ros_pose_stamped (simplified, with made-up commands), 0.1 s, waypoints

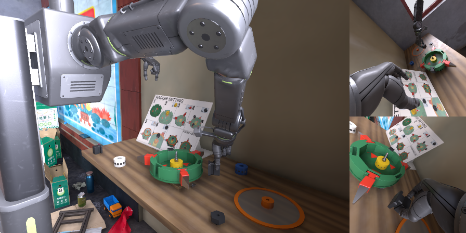R 354 -370 115, -1 -3 -100, 80 60 -2, 12, tips 13 21 104, 13 55 105, 6 38 53, -8 35 48, -18 35 43. L 470 97 370, 0 0 -100, -17 99 0, 33, tips 12 -7 104, 12 -70 105, 5 -36 62, -8 -34 55, -18 -33 50. Base. Camera -192 -699 407, 71 67 -21, 69 -72 2
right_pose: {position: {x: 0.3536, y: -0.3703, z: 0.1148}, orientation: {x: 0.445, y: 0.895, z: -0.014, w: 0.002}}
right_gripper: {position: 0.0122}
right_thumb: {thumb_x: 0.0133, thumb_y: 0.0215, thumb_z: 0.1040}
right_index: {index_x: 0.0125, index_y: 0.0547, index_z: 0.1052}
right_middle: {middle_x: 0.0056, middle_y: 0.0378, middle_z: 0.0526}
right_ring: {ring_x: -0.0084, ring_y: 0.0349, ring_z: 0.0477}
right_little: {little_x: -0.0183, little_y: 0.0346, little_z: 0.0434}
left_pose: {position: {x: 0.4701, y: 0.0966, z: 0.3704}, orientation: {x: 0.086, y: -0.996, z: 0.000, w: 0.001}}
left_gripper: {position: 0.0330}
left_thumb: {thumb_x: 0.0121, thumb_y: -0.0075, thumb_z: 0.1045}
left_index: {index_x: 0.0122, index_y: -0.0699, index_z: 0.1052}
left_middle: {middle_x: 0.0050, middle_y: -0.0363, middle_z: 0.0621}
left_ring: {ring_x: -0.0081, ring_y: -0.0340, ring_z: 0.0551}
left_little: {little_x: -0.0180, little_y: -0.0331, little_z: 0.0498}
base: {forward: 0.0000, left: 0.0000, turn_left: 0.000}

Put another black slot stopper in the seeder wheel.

right_pose: {position: {x: 0.3729, y: -0.3415, z: 0.1208}, orientation: {x: 0.484, y: 0.875, z: -0.010, w: 0.008}}
right_gripper: {position: 0.0000}
right_thumb: {thumb_x: 0.0138, thumb_y: 0.0366, thumb_z: 0.1000}
right_index: {index_x: 0.0150, index_y: 0.0405, index_z: 0.1010}
right_middle: {middle_x: 0.0056, middle_y: 0.0378, middle_z: 0.0525}
right_ring: {ring_x: -0.0085, ring_y: 0.0345, ring_z: 0.0482}
right_little: {little_x: -0.0180, little_y: 0.0347, little_z: 0.0434}
left_pose: {position: {x: 0.4701, y: 0.0959, z: 0.3709}, orientation: {x: 0.080, y: -0.997, z: 0.000, w: -0.001}}
left_gripper: {position: 0.0325}
left_thumb: {thumb_x: 0.0121, thumb_y: -0.0076, thumb_z: 0.1045}
left_index: {index_x: 0.0122, index_y: -0.0694, index_z: 0.1052}
left_middle: {middle_x: 0.0048, middle_y: -0.0365, middle_z: 0.0614}
left_ring: {ring_x: -0.0081, ring_y: -0.0340, ring_z: 0.0552}
left_little: {little_x: -0.0175, little_y: -0.0330, little_z: 0.0496}
base: {forward: -0.0001, left: 0.0001, turn_left: 0.000}
